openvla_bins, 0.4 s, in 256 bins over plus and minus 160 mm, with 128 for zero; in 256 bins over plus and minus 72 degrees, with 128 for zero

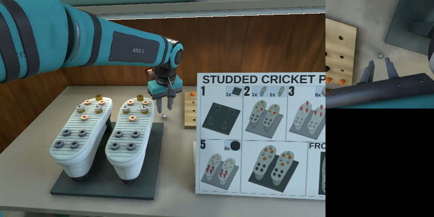R 7 -3 779, -2 74 68, -90 28 -33, 31. Base. Camera 478, -5 -83 -55

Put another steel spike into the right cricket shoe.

127 133 129 127 132 131 73 128 128 128
